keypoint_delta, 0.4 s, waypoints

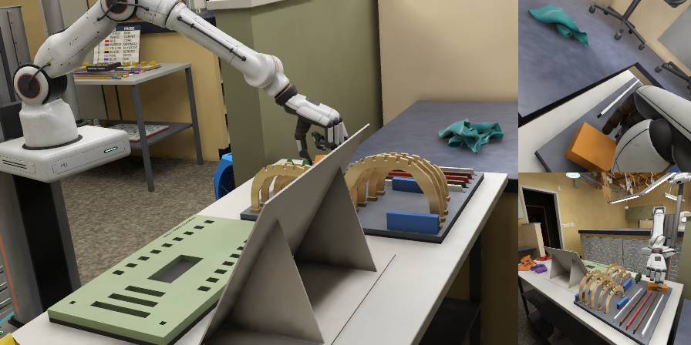R 126 527 1700, 3 100 -1, 98 -3 -18, 43, tips 21 22 176, 22 111 178, 9 62 106, -14 57 94, -31 56 85. Base. Camera 575, -3 31 95, 100 10 0

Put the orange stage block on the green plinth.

R500500500508499498492500501t500506500i500495500m500500500r500499501l501500500
